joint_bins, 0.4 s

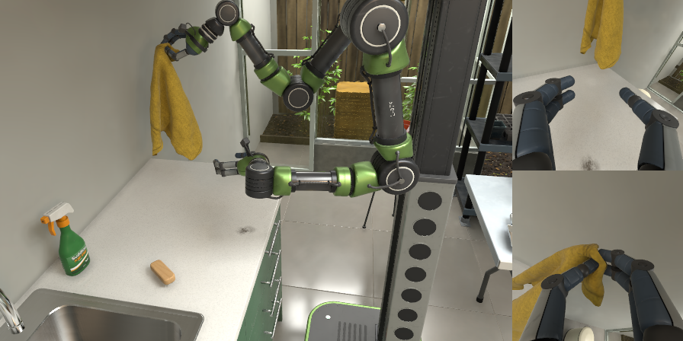R joints -14 30 117 8 -99 47, 718 -103 679, 97 -13 -22, 9 -63 77, 0, tips 0 -5 141, 12 8 144, -12 7 144. L joints 15 -19 114 80 -91 14, 469 105 389, 80 -55 -23, -56 -83 2, 65, tips 0 41 145, 12 -41 147, -12 -41 147. Torso joints 845. Base. Camera 104 1168 994, 22 -84 -50, -97 -23 -5

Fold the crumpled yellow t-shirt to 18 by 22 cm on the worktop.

118 129 126 96 124 98 0 128 128 128 128 128 128 128 128 128 123 126 121 142 135 107 125 128 126 128 128 129 128 128 129 128 128 128 128 128
